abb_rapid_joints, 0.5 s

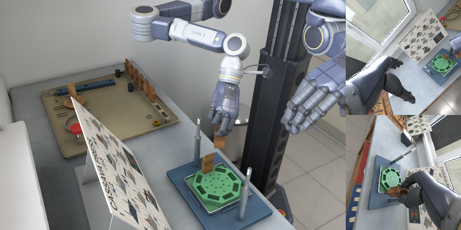R joints -1 88 -95 105 47 -80 60, 385 112 169, 17 -18 -97, 70 72 -1, 9, tips 15 33 124, 23 57 125, 7 57 126, -10 42 56, -22 42 51. L joints 72 88 -42 88 94 -102 -12, 446 374 391, 0 0 -100, -88 48 0, 96, tips 15 12 123, 21 -106 124, 4 -106 125, -13 -107 122, -28 -104 102. Torso joints 604. Base. Camera 944 539 725, -54 -61 -59, -75 67 -1
T_ROB_R: MoveAbsJ [-0.8,87.5,-94.7,105.2,47.4,-80.2,60.5], vmax, fine, tool0;
T_ROB_R: g_MoveTo 9.1;
T_ROB_R: Set_thumb [15.1,33.1,123.8];
T_ROB_R: Set_index [23.2,57.4,125.1];
T_ROB_R: Set_middle [7.1,57.0,125.6];
T_ROB_R: Set_ring [-10.4,42.2,56.2];
T_ROB_R: Set_little [-22.1,42.1,51.0];
T_ROB_L: MoveAbsJ [72.3,87.6,-42.2,87.8,94.1,-101.7,-11.6], vmax, fine, tool0;
T_ROB_L: g_MoveTo 96.0;
T_ROB_L: Set_thumb [15.0,12.0,123.1];
T_ROB_L: Set_index [21.1,-105.7,124.2];
T_ROB_L: Set_middle [4.0,-106.2,125.3];
T_ROB_L: Set_ring [-12.5,-106.9,121.5];
T_ROB_L: Set_little [-28.1,-104.4,102.2];
Set_torso [604.5];
Set_base [0.0,0.0,0.0];

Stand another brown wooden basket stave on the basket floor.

T_ROB_R: MoveAbsJ [-12.3,82.4,-97.1,89.6,42.3,-84.4,70.6], vmax, fine, tool0;
T_ROB_R: g_MoveTo 0.0;
T_ROB_R: Set_thumb [16.8,47.2,119.4];
T_ROB_R: Set_index [22.8,51.1,123.1];
T_ROB_R: Set_middle [5.9,49.5,122.3];
T_ROB_R: Set_ring [-10.6,42.4,56.1];
T_ROB_R: Set_little [-21.5,41.7,51.2];
T_ROB_L: MoveAbsJ [72.1,87.9,-42.0,87.7,94.3,-101.8,-11.4], vmax, fine, tool0;
Set_torso [603.3];
Set_base [0.0,0.2,0.0];
